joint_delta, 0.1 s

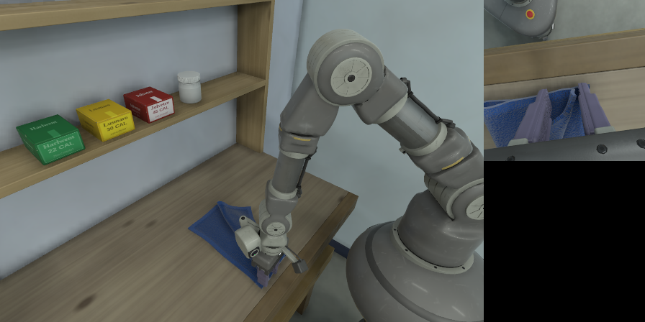R joints -83 47 0 127 0 6 35, 74 363 24, 0 0 -100, -75 66 0, 36. Torso joints 241. Camera -353 480 703, 81 -8 -58, -8 -100 2

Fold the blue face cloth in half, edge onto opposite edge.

R506455500512501532499500
